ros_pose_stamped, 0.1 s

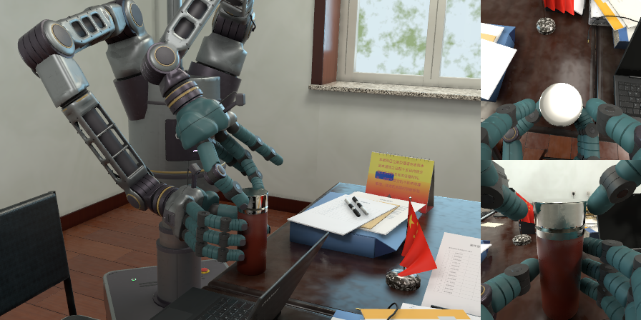R 834 -16 847, 83 55 -9, 55 -84 0, 61, tips 0 -46 231, 37 42 234, 0 43 234, -37 43 234. L 836 -17 951, 39 49 -78, 78 -62 0, 80, tips 0 55 232, 37 -164 207, 0 -53 234, -37 -164 207. Camera 2007 -422 1319, -92 30 -23, 31 95 1
right_pose: {position: {x: 0.8339, y: -0.0161, z: 0.8474}, orientation: {x: -0.706, y: -0.211, z: -0.648, w: 0.195}}
right_gripper: {position: 0.0611}
right_thumb: {thumb_x: 0.0000, thumb_y: -0.0465, thumb_z: 0.2314}
right_index: {index_x: 0.0368, index_y: 0.0423, index_z: 0.2341}
right_middle: {middle_x: 0.0000, middle_y: 0.0430, middle_z: 0.2339}
right_ring: {ring_x: -0.0368, ring_y: 0.0429, ring_z: 0.2339}
left_pose: {position: {x: 0.8362, y: -0.0173, z: 0.9512}, orientation: {x: -0.851, y: -0.409, z: -0.295, w: 0.143}}
left_gripper: {position: 0.0800}
left_thumb: {thumb_x: 0.0000, thumb_y: 0.0551, thumb_z: 0.2319}
left_index: {index_x: 0.0368, index_y: -0.1641, index_z: 0.2068}
left_middle: {middle_x: 0.0000, middle_y: -0.0532, middle_z: 0.2341}
left_ring: {ring_x: -0.0368, ring_y: -0.1641, ring_z: 0.2067}

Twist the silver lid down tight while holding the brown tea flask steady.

right_pose: {position: {x: 0.8327, y: -0.0171, z: 0.8435}, orientation: {x: -0.707, y: -0.211, z: -0.646, w: 0.194}}
right_gripper: {position: 0.0462}
right_thumb: {thumb_x: 0.0000, thumb_y: -0.0203, thumb_z: 0.2234}
right_index: {index_x: 0.0369, index_y: 0.0267, index_z: 0.2303}
right_middle: {middle_x: 0.0000, middle_y: 0.0279, middle_z: 0.2303}
right_ring: {ring_x: -0.0369, ring_y: 0.0279, ring_z: 0.2304}
left_pose: {position: {x: 0.8363, y: -0.0175, z: 0.9511}, orientation: {x: -0.851, y: -0.409, z: -0.295, w: 0.143}}
left_gripper: {position: 0.0638}
left_thumb: {thumb_x: 0.0000, thumb_y: 0.0450, thumb_z: 0.2319}
left_middle: {middle_x: 0.0000, middle_y: -0.0436, middle_z: 0.2342}
left_ring: {ring_x: -0.0369, ring_y: -0.1643, ring_z: 0.2065}
